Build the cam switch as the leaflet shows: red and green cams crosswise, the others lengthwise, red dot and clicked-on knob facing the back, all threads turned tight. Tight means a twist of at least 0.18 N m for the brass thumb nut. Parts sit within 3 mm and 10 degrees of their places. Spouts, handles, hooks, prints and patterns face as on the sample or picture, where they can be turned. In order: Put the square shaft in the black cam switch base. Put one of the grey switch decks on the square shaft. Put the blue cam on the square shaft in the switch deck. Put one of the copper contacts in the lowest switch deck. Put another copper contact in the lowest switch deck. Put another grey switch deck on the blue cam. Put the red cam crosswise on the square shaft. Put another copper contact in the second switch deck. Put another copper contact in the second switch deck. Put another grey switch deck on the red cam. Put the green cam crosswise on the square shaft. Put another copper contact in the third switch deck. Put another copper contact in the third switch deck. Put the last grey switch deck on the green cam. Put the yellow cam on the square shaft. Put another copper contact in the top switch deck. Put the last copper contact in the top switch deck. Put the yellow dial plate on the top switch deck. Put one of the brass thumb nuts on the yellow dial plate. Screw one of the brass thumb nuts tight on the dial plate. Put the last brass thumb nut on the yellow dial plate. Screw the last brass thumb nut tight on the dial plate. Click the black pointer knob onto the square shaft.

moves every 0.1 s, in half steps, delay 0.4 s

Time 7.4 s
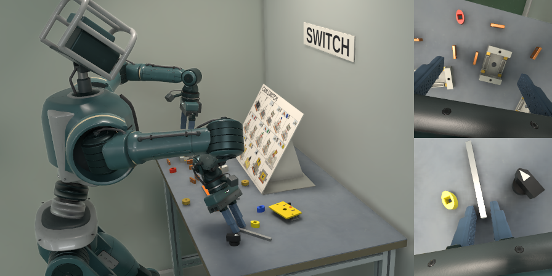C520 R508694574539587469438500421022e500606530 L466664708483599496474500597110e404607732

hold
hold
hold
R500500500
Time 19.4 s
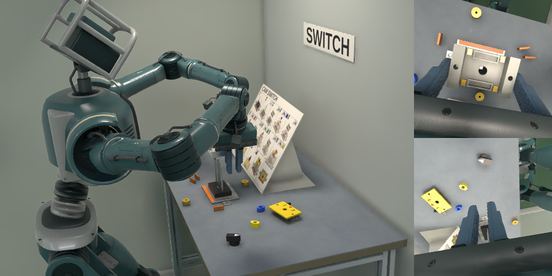C520 R505643563495598517403500476014e474597488 L495656639467594491473500596088e460596696

L501500502500498500500
L503502503
L501508504
L501512502
L500516500
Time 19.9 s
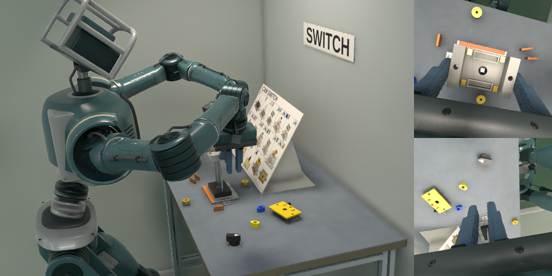C520 R505643563495598517403500476014e474597488 L494658638467594492474499597088e460597695

L500516500
L500518500
L500516500
L500518500
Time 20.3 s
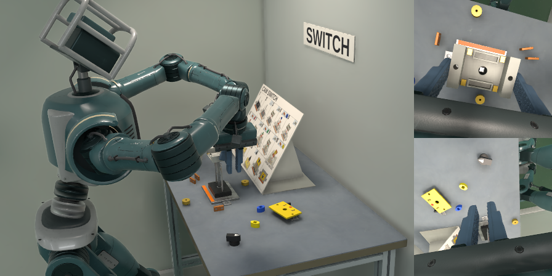C520 R505643563495598517403500476014e474597488 L494659639467594491473499596088e460598696

L500516500
L500516500e501500498
L500514500
L500514500
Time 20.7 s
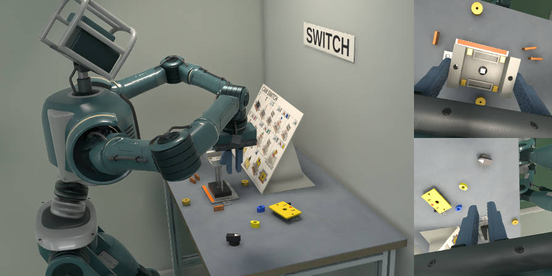C520 R505643563496598517403500476014e474597488 L495663639467594491473500596088e460600696

hold
hold
L502508499
L502504501
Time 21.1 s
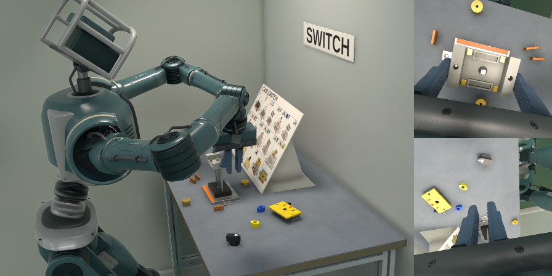C520 R505642563496598517403500476014e474597488 L495665639467594491473499596088e461600695

L502502501
L501502502
L499502502
L498502501
hold
L499502498
hold
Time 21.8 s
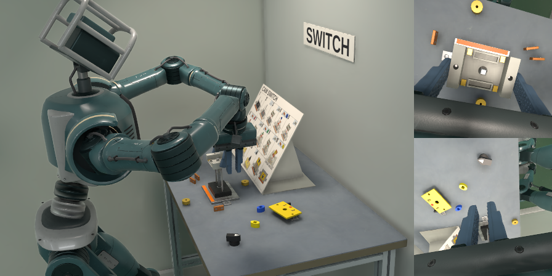C520 R505643563496598517403500476014e474598488 L495665639467594491473499596088e461600695

L501502498
L502502499
L502498501
hold
L501500502
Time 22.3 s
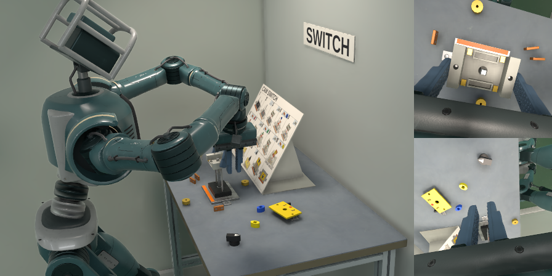C520 R505643563496598517403500476014e474597488 L495665638467594491473499596088e461600695

L501504502
L500508500
L500508500
hold
hold
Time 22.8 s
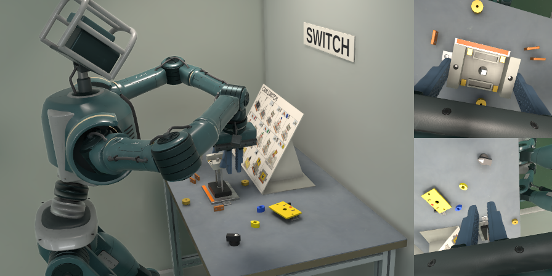C520 R505643563496598517403500476014e474597488 L495665639467594491473500596088e461601695

hold
L500510500
L500522500
L500534500
L500538500
